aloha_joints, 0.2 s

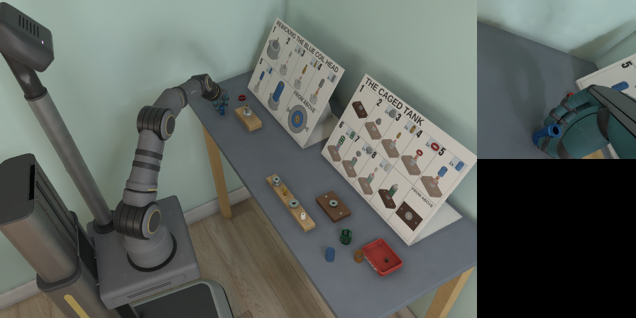R joints -52 43 2 69 -14 32 20, 432 486 848, 0 0 -100, 74 67 0, 12, tips 13 25 104, 20 50 105, 5 50 105. Torso joints 434. Base. Camera 192 -771 1852, 15 69 -71, 94 -32 -10
[-0.911, 0.756, 0.029, 1.202, -0.248, 0.555, 0.354, 0.15, 0.013, 0.025, 0.104, 0.020, 0.050, 0.105, 0.005, 0.050, 0.105, 0.434, 0.000, 0.000, 0.000]

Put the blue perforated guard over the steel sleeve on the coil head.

[-0.909, 0.745, 0.033, 1.193, -0.246, 0.573, 0.349, 0.00, 0.014, 0.037, 0.101, 0.019, 0.044, 0.103, 0.005, 0.044, 0.103, 0.434, 0.000, 0.000, 0.001]
